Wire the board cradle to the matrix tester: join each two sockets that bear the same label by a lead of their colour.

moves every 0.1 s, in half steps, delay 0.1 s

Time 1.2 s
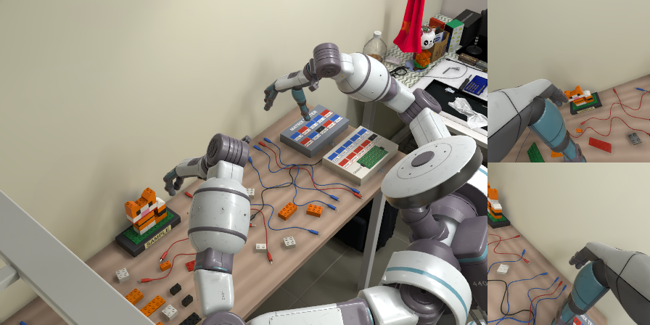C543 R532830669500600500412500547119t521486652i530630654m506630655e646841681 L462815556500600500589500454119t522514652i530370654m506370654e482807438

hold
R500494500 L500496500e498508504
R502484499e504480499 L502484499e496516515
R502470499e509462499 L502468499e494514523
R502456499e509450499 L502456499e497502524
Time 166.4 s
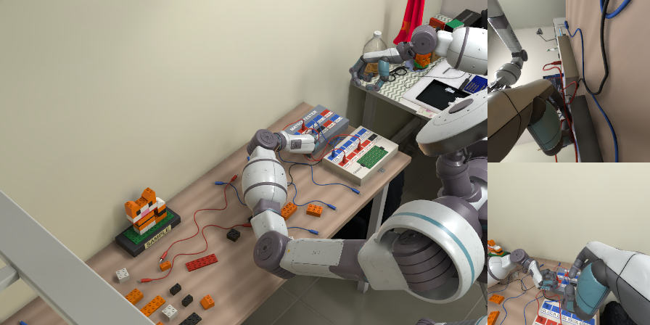C543 R596820687461582458426500567006t524539633i526577635m509554592e743787651 L551878686524546586403509522000t523455633i528431637m509444578e520858538

Lt502497498i500501496m500501507
Lt502505500i499493498m500503511
Lt501506501i498491499m499501511
Lt500506501i498491500
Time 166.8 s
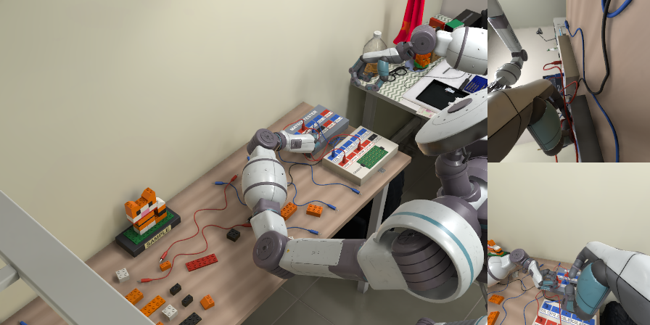C543 R596820687461582457426500567006t524539633i526577635m509554592e743787651 L551877686523545586403509522000t524457633i527428635m509447588e520858538

Lt500503500i499497500
Lt500500499
Li500501500
hold
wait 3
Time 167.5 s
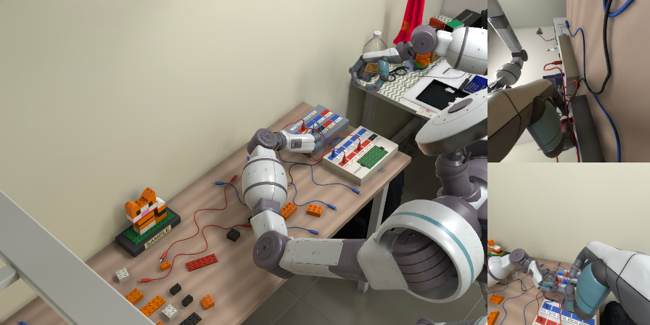C543 R596820687461582457426500567006t524539633i526577635m509554592e743787651 L551877686524545586403509522006t524461633i526422635m508446592e520858538

hold
L500496500e494492500
L499488499
L499478496
L499476493
L496470487
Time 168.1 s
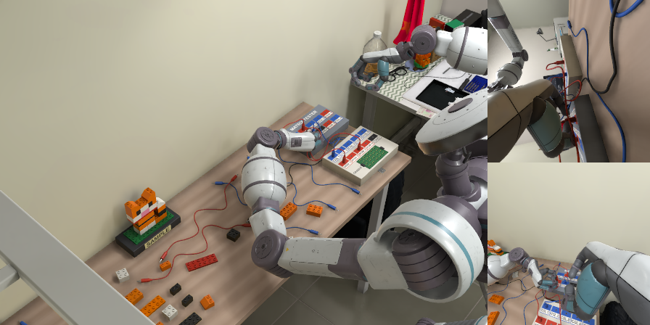C543 R596820687461582457426500567006t524539633i526577635m509554592e743787651 L551874686523545586403509522006t524461633i526422635m508446592e518856537

L494466478
L492462470
L489456464e470490470
L485448460499498496500e467488463
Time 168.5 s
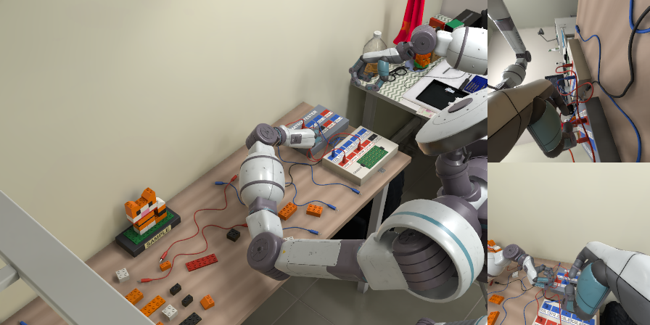C543 R596820687461582457426500567006t524539633i526577635m509554592e743787651 L550866681523546586403509522006t524461633i526422635m508446592e513854532

R499500499t500499500i500501500 L483442457495494491500e467490457
R493504493 L477442451492488485500e469494450
R485510486 L472446447490484480500e469498439
R470518470 L468454446488480478500e471500435
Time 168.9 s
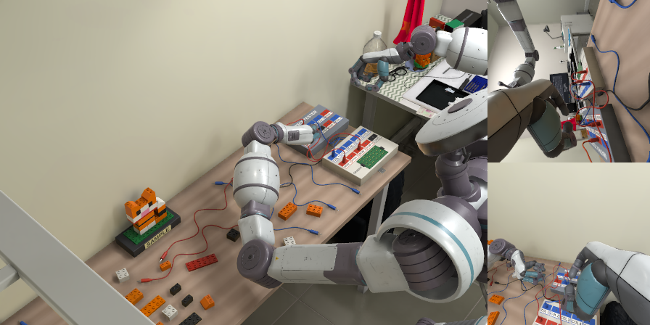C543 R595821686461582457426500567008t524538633i526578635m509554592e742787652 L546855671521548585402517514006t524461633i526422635m508446592e506853521

R454526455499500501500 L466460444487478477500e474500432
R441532443 L463464441487478474500e474500426
R437534439 L461466438486476472500e473498422
R431534433499500501500 L460472434486476472500e475496418
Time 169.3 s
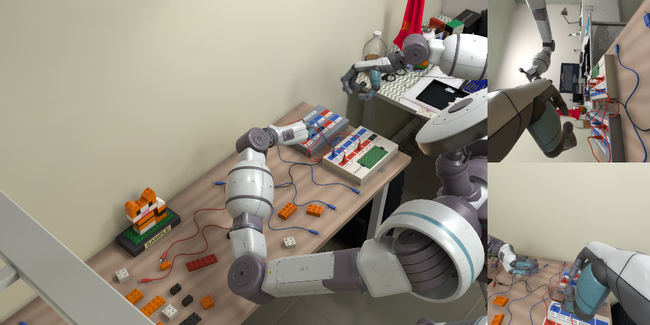C543 R585827677461581457426500567008t524538633i526578635m509554592e736790656 L538846659515553584406534496006t524461633i526422635m508446592e500852506

R427530431 L460472434487476474500e476492417
R426530429 L458474433487476474500e479488414
R427532428499502501500 L458478433486476472500e479484414
R426532427 L457478431486476472500
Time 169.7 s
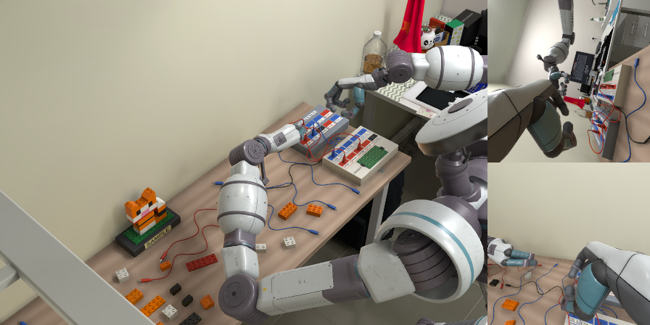C543 R570833662460581456426500567008t524538633i526578635m509554592e724795663 L529841645511559580417550475006t524461633i526422635m508446592e495849487

R426532427499500501500 L457480431484476474500
R426530429500500503500 L455480432486476475500
R426532429e419534527 L457482434487476474500e485460411
R426534429499500501500e412538525 L458484433486476472500
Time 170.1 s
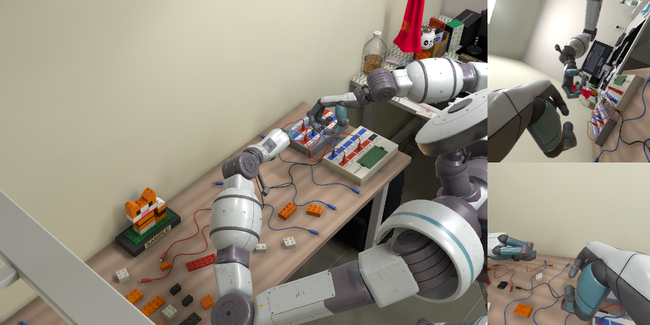C543 R554840647459580455426500567008t524538633i526578635m509554592e708802670 L520837630509566575434560455006t524461633i526422635m508446592e491842469

R426532429497500503500e411540521 L457484431484476474500
R430534431e411544515 L456486430484476474500
R433532434e413544511 L454484431484476474500
R433536434500502503500e411548505 L457486431484476474500
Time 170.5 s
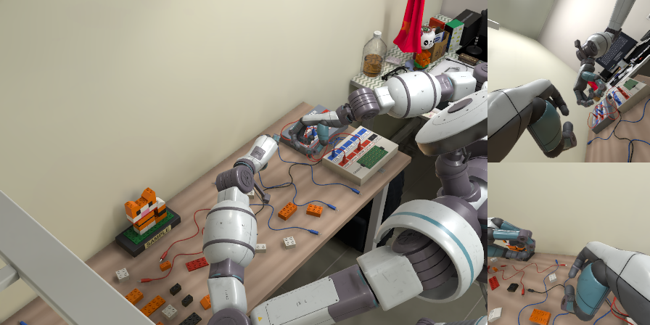C543 R538847632459579454426500567008t524538633i526578635m509554592e689811673 L511833615509572569457565438006t524461633i526422635m508446592e489830450

R431538433 L457488431486474475500
R430542431499502501500 L454488431486474475500
R429544432 L454486431486476472500
R431550433499500501500e410554484 L454488431486476472500
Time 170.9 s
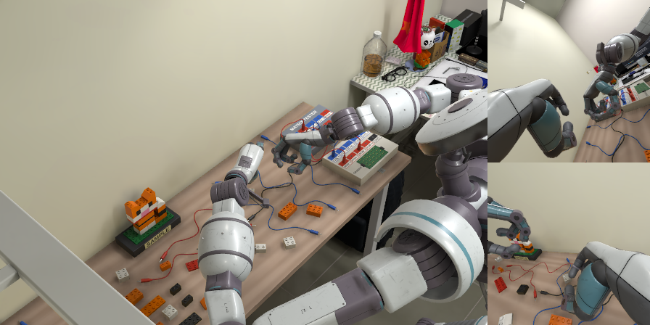C543 R524855618458578454426500568008t524538633i526578635m509554592e669823672 L501831600511577563482564425006t524461633i526422635m508446592e491819433

R435554437e418552480 L455490432484476474500
R441560443500502503500e428556473 L455488432484476474500
R447562450500502503500e439558471 L455488432484476474500
R461560462e458550474 L455488432484476476500
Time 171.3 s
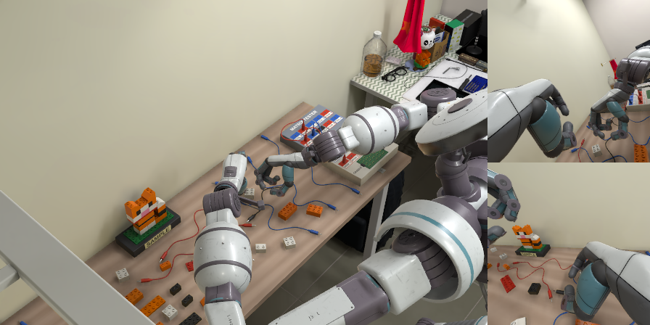C543 R510867605457577453426500568008t524538633i526578635m509554592e653834667 L492829585516581557508556418006t524461633i526422635m508446592e495808419

R476558476499500501500e477542478 L458492435484476476500
R489550488e492532483 L458490435486476475500
R497544497e502526487 L455490432486476475500
R499532499e503518492 L454490431486476475500
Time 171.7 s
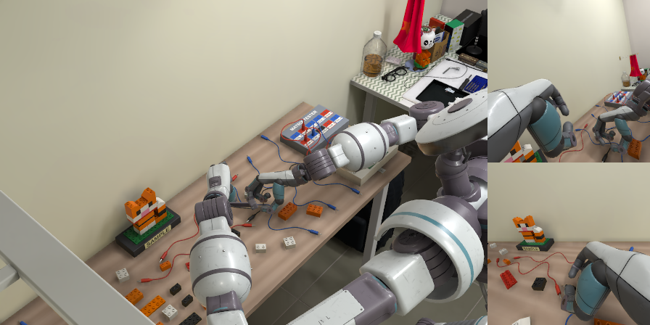C543 R505879600457577453426500568008t524538633i526578635m509554592e650841663 L483827571522583551532543416006t524461633i526422635m508446592e501799408

R500520500 L454490431484476474500
R500510500 L454490431484476474500
R500504500 L453488429483474475500
L454486431483474475500
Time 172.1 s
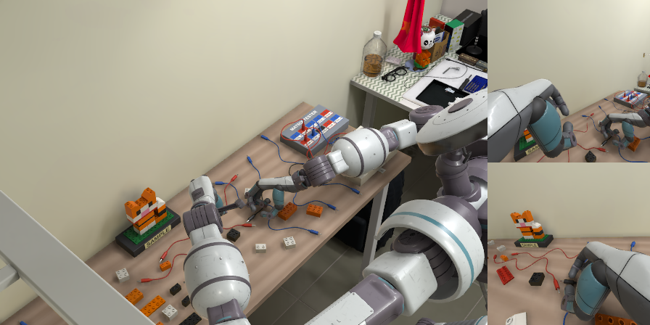C543 R505883600456577453426500568008t524538633i526578635m509554592e651843663 L473825556529583547554526420006t524461633i526422635m508446592e507792400

L455486432484476474500
L458486438487478477500
L462488446487480479500
L472490460489486485500
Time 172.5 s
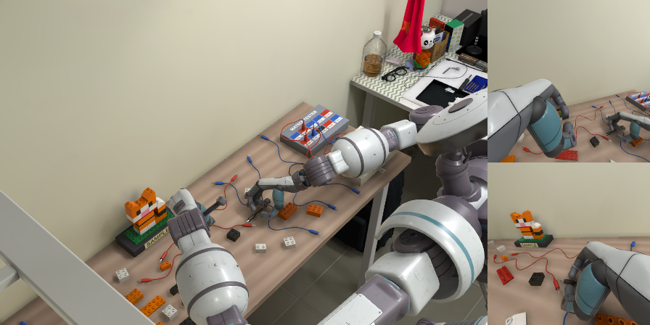C543 R505883600456577453426500568008t524538633i526578635m509554592e651843663 L465822542536582544570507429006t524461633i526422635m508446592e512787395

L484494476495492491500
L493498490497496497500
hold
hold
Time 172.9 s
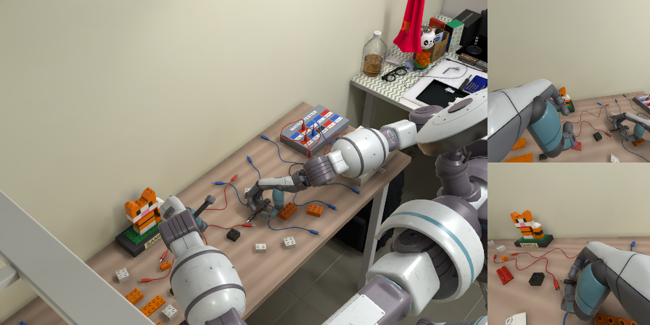C543 R505883600456577453426500568008t524538633i526578635m509554592e651843663 L462821538538582543575500433006t524461633i526422635m508446592e512786394

L500500500
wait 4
R503500500
hold
R500500500
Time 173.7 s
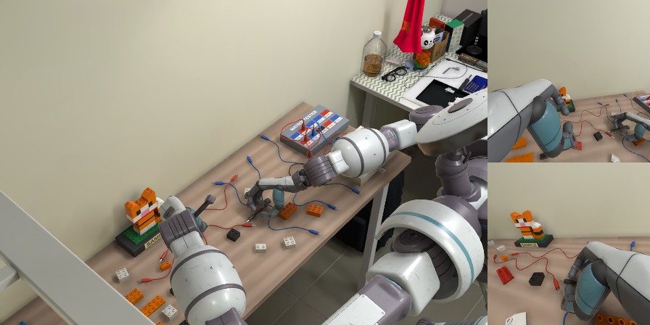C543 R506883600456577453426500568008t524538633i526578635m509554592e651843663 L462820538538582543574500433006t524461633i526422635m508446592e512786394

hold
R497502500
R494504503
R487508504
R483510505
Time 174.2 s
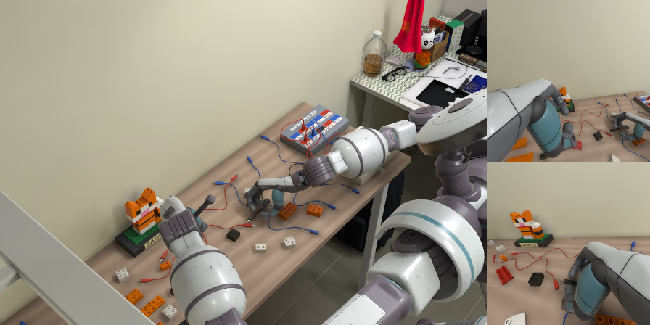C543 R504883601456577453426500568008t524538633i526578635m509554592e650843662 L462820538538582543574500433006t524461633i526422635m508446592e512786394

R483514505
R487518504
R493518501
R499516501
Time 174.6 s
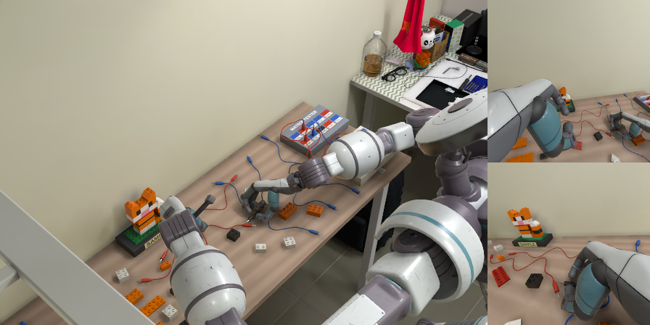C543 R501887601456577453426500568008t524538633i526578635m509554592e648845661 L462821538538582543574500433006t524461633i526422635m508446592e512786394

R500512500
R500508500
hold
R500502500
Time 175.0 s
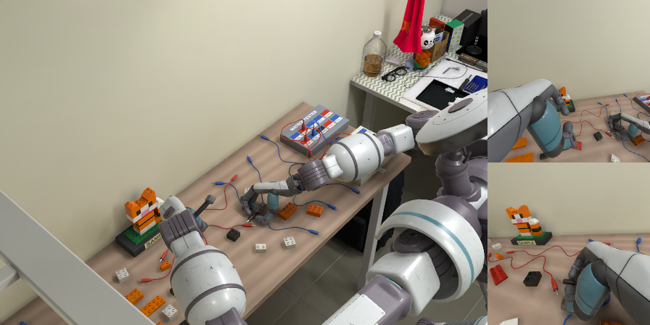C543 R501889601456577453426500568008t524538633i526578635m509554592e648846661 L462821538538582543574500433006t524461633i526422635m508446592e512786394

hold
hold
hold
R500502500
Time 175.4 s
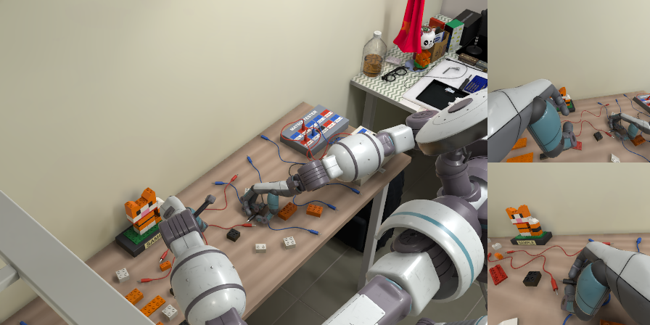C543 R501889601456577453426500568008t524538633i526578635m509554592e648846660 L462821538538582543574500433006t524461633i526422635m508446592e512786394

Re498494504
R500504500
hold
hold
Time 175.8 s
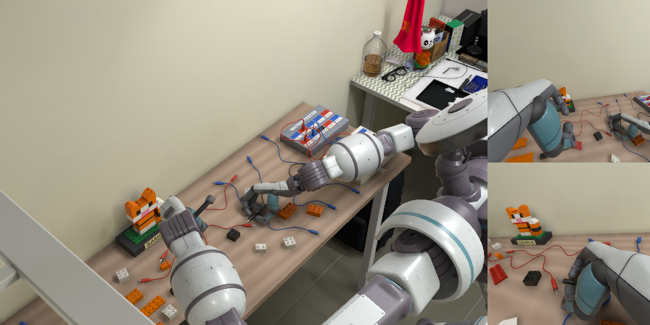C543 R501889601456576453426500568007t524538633i526578635m509554592e648845661 L462820538538582543574500433006t524461633i526422635m508446592e512786394

Rt500500501
hold
hold
R497504497t500503501i501496500
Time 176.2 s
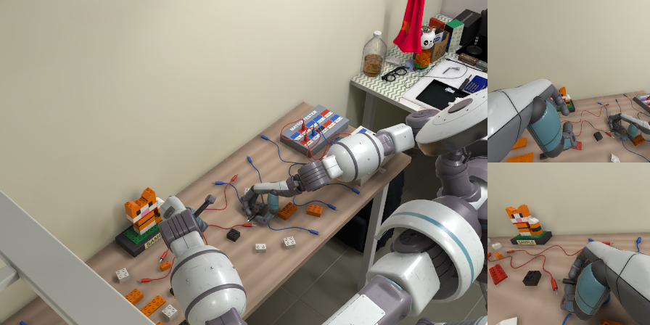C543 R502889601456577453426500568007t524539633i526578635m509554592e648845661 L462820538538582543574500433006t524461633i526422635m508446592e512786394

R495506497500502500500t500504500i501495500
Rt499504500i500495500
Rt499503500i500495500
Ri500495500
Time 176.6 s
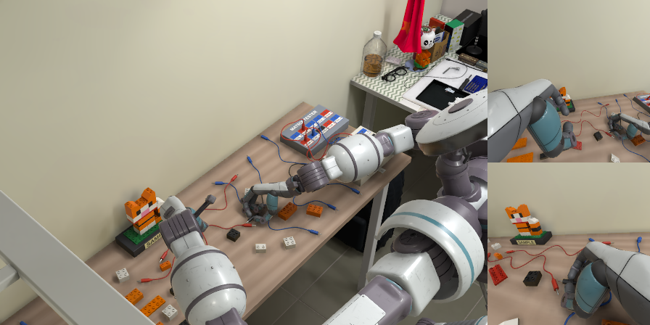C543 R501889601456577453427500568000t525543633i527572636m509554592e647846660 L462820537538582543574500433006t524461633i526422635m508446592e512786394

Rt499503500i501495500
Rt499500500i500499499
Rt499503499i501496498m500500499
Rt499505498i501494497m500499496
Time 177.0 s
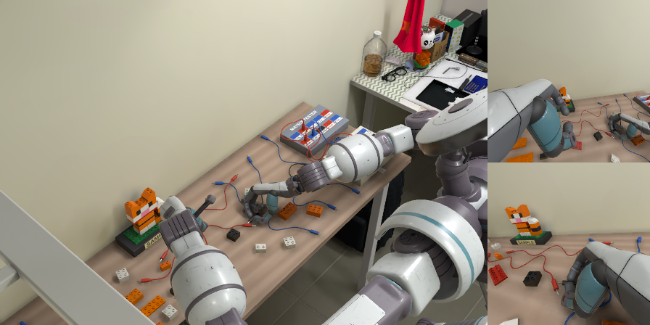C543 R501889601456577453427500568000t525543633i527570636m509554592e647846660 L462820537538582543574500433006t524461633i526422635m508446592e512786394

Rt499506498
Rm500500496
Rm500500496
Rm500500496
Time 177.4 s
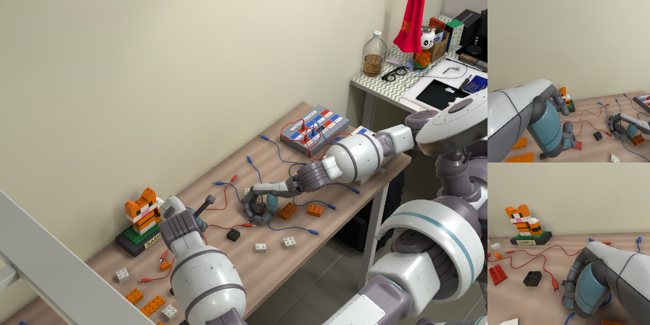C543 R501889601456577453427500568000t525543633i527569635m509554587e647846660 L462820537538582543574500433006t524461633i526422635m508446592e512786394

Rm500500496
hold
Rm500500496
hold
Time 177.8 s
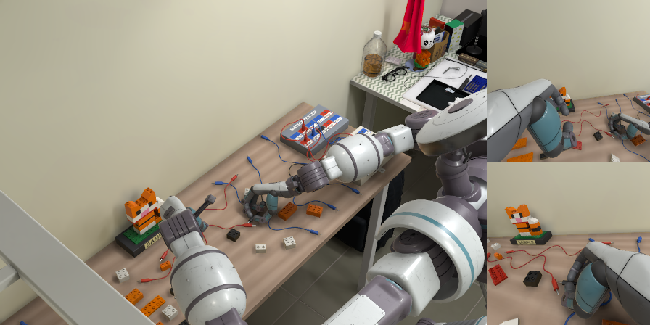C543 R501889601456577453427500568000t525543633i527569635m509554582e647846660 L462820537538582543574500433006t524461633i526422635m508446592e512786394

hold
R500500500t500508497i502492496m500502498
R500496500t500509496
R500486500i501491495
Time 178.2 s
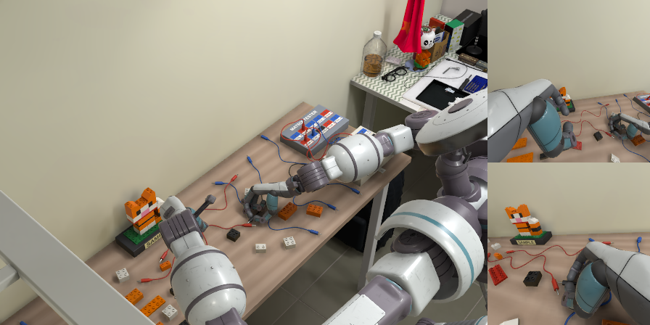C543 R501889601456577453427500568000t525544633i528569636m509555579e647846660 L462821538538582543574500433006t524461633i526422635m508446592e512786394

R500478500t500507497i500493496
R500470500t500504498i500496498
R500466500
R499468501
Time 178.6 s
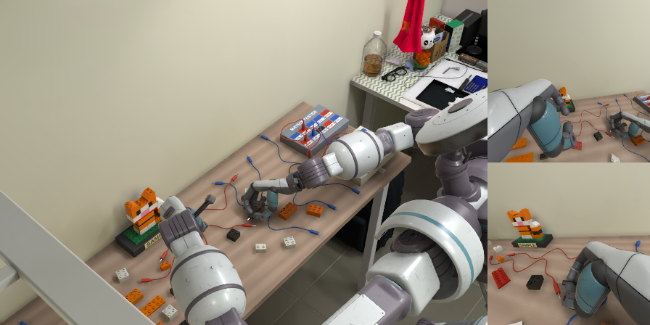C543 R501883601456577453427500568000t524543633i527569636m509556579e647844662 L462820538538582543574500433006t524461633i526422635m508446592e512786394

R500476500e495482507
R500486500
hold
hold
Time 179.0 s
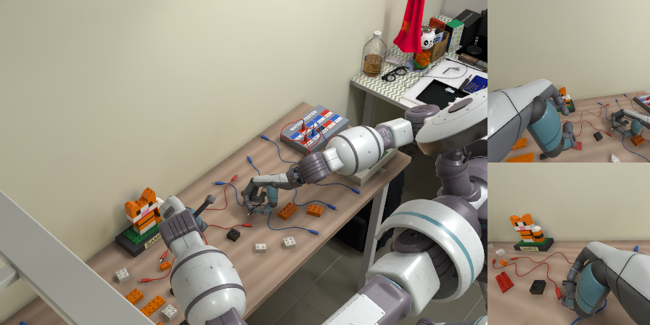C543 R501880601456577453427500568000t524543633i527569636m509556579e646841662 L462821538538582543574500433006t524461633i526422635m508446592e512786394

hold
R497488497503498500500
R493474493506498500500
R488450487510496499500
R484432482513494496500e456454510
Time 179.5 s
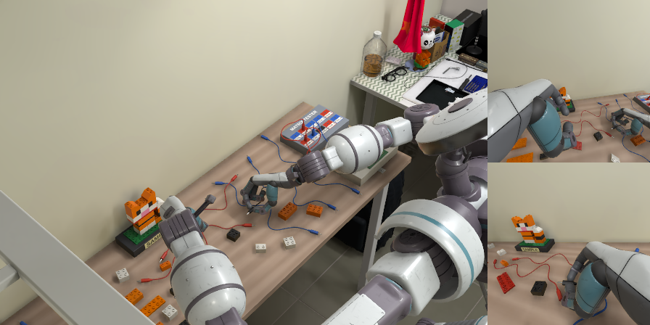C543 R500876600456578455426498568000t524543633i527569636m509556579e643839663 L462820538538582543574500433006t524461633i526422635m508446592e512786394

R478412485519492497500t501505498i501495498e444436513
R474404486520492495500i501496498e437428511
R469400493520492495500e439424509
R467402502522490494500i501495498e446422508
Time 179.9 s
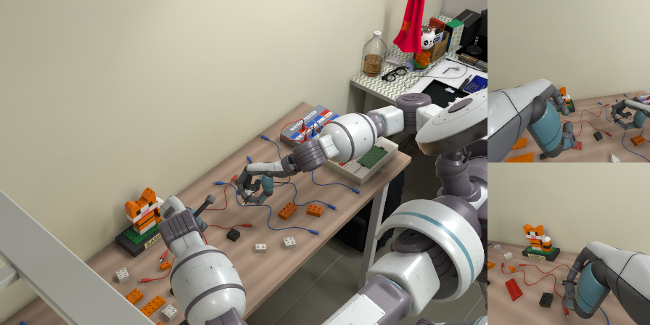C543 R495858597460584463423491563000t524543633i527569636m509556579e631825665 L462821538538582543574500433006t524461633i526422635m508446592e512786394

R464406514523490496500i501496498e450420504
R458410525521490497500e453418502
R450418534521492497500e460426501
R447424542520492495500e462430497
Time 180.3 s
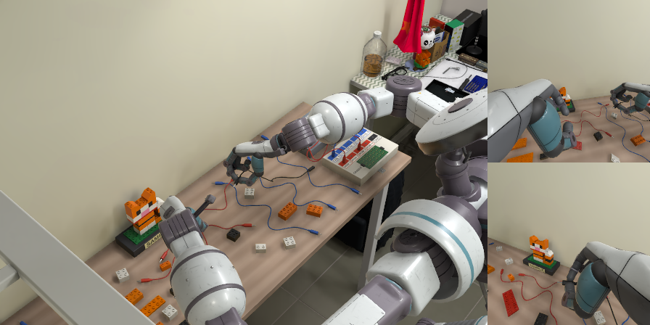C543 R487839601465590474418484555000t525543633i528569636m509556579e622808666 L462821538538582543574500433006t524461633i526422635m508446592e512786394

R448432547519492497500e469438496
R452440554519492497500t501505498i500495498e475444496
R461448564521492497500e485448498
R475454574523490498500t501506498i500494497e500452503
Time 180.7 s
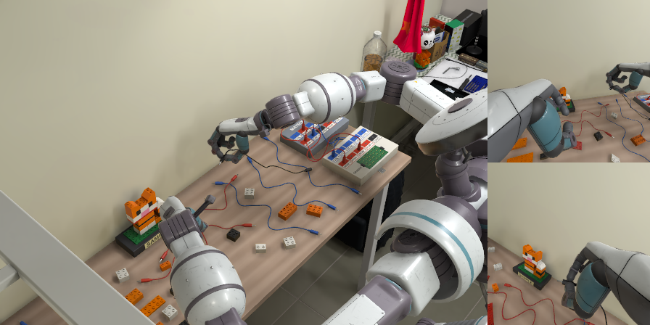C543 R477825612470594485414480548000t525544633i527568636m509556579e616796665 L462821538538582543574500433006t524461633i526422635m508446592e512786394

R501466579523490498500t501507497i501494496e526462514
R527480581521492497500t501508497i501493496e543474521
R551494575521492497500t501507497i501494496e561484526
R569500567521492497500t501504498i501496498e579488531
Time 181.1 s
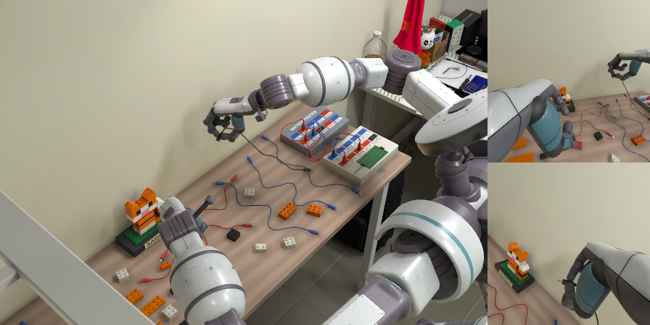C543 R479819629472596499411475538000t525544633i527569636m509556579e624789669 L462821538538582543574500433006t524461633i526422635m508446592e512786394

R580510560521492497500e586494530
R585514556520490495500e589496527
R586514551520490495500t501505498i501495497e591496523
R589518549520492495500t501506497i501494496e590498519
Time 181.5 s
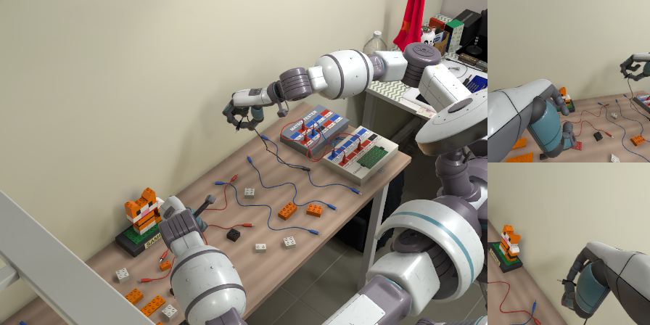C543 R496821643474596512408472528000t525544633i528569636m509556579e642789674 L462820538538582543574500433006t524461633i526422635m508446592e512786394

R588518547520492495500t501505498i501495497e595498516
R590520546520492495500t501506497i501494497e594498512
R590520543520492495500t501505498e596500508
R591524542520492495500t501504498i501496498e598502504
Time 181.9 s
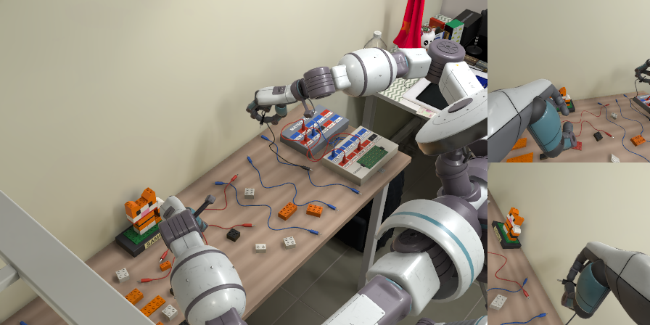C543 R515825653475594525406470518000t525544633i527569636m509556579e663789677 L462821538538582543574500433006t524461633i526422635m508446592e512786394

R591520542520490495500e602500500
R591524542520490495500e599504494
R591524539520492495500e598504490
R591526539520492495500e603504486
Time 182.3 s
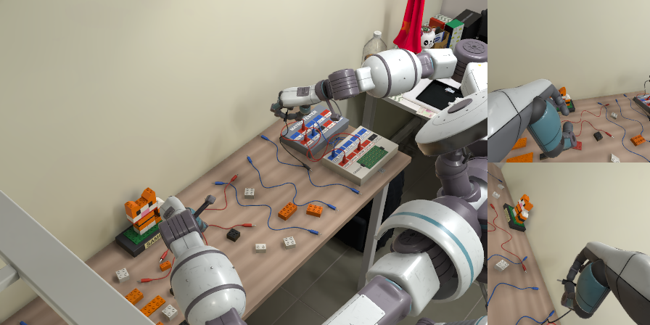C543 R534829662475589538405471506000t525544633i528569636m509556579e685789676 L462820538538582543574500433006t524461633i526422635m508446592e512786394

R593530538520492495500e603506480
R593528538520492495500
R593528535520492495500
R593530535520492495500
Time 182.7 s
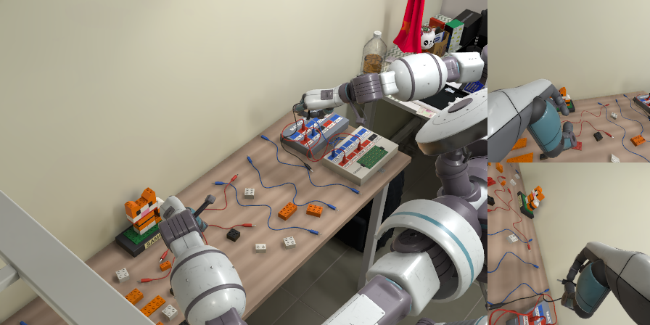C543 R554835671475583549404473496000t525544633i528569636m509556579e707791671 L462820538538582543574500433006t524461633i526422635m508446592e512786394

R593530535520492495500
R595530533519490497500
R593532532519490497500
R593532532520492495500
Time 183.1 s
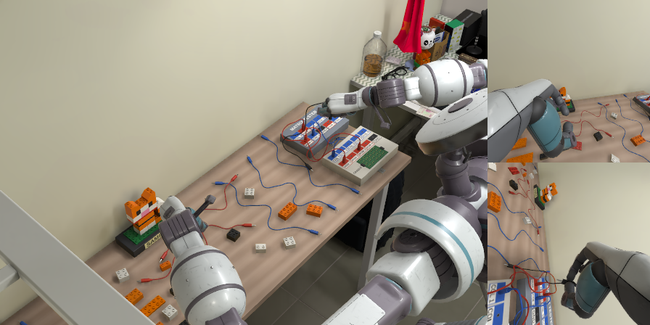C543 R574841678473576559404477486000t525544633i528569636m509556579e729791661 L462821538538582543574500433006t524461633i526422635m508446592e512786394

R589532530520492495500
R588532529517492495500
R588532529517492495500
R590534529520492495500e574490439
